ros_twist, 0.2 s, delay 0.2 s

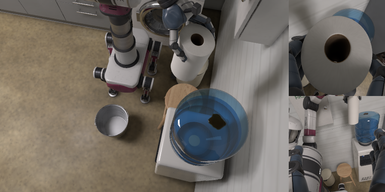R 313 -129 1596, 4 99 -16, 99 -6 -14, 126, tips 0 -75 145, 23 74 147, 0 74 147, -23 74 147. L 490 434 1575, 36 62 -70, 84 -54 -5, 88, tips 0 52 146, 23 -49 147, 0 -53 147, -23 -52 147. Camera 909 394 2211, -33 -11 -94, -22 97 -3

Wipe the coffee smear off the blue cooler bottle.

right_twist: {linear: {x: 0.000, y: 0.000, z: 0.000}, angular: {x: 0.00, y: 0.00, z: 0.00}}
right_gripper: {position: 0.126}
right_thumb: {thumb_x: 0.000, thumb_y: 0.000, thumb_z: 0.000}
right_index: {index_x: 0.000, index_y: 0.000, index_z: 0.000}
right_middle: {middle_x: 0.000, middle_y: 0.000, middle_z: 0.000}
right_ring: {ring_x: 0.000, ring_y: 0.000, ring_z: 0.000}
left_twist: {linear: {x: 0.195, y: 0.136, z: 0.032}, angular: {x: 0.02, y: -0.12, z: -0.43}}
left_gripper: {position: 0.073}
left_thumb: {thumb_x: 0.000, thumb_y: 0.000, thumb_z: 0.000}
left_index: {index_x: 0.000, index_y: 0.000, index_z: 0.000}
left_middle: {middle_x: 0.000, middle_y: 0.000, middle_z: 0.000}
left_ring: {ring_x: 0.000, ring_y: 0.000, ring_z: 0.000}
